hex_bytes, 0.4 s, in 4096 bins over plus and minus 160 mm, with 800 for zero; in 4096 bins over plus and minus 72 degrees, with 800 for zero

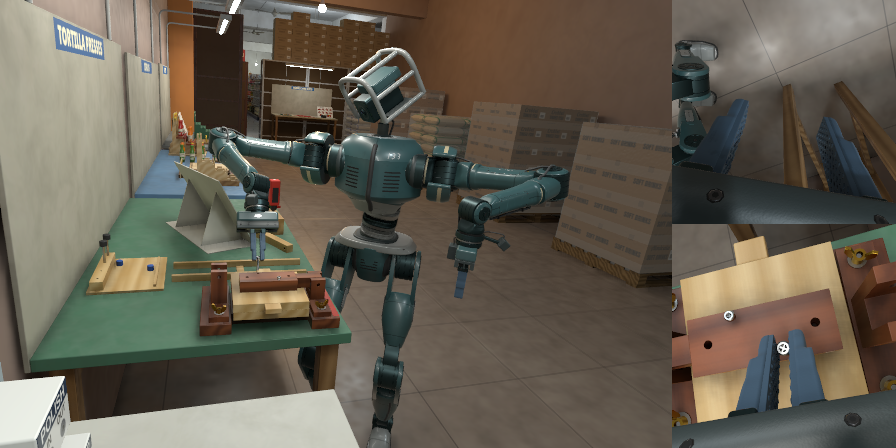R -173 432 1083, 15 82 -55, -97 0 -25, 10. L 358 451 1017, -1 100 -1, -34 -1 -94, 56. Base. Camera 1387, 2 29 96, 100 -8 0

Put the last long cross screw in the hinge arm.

7EC80381B7FF7FE801EEE8008008008008008007E7800800800
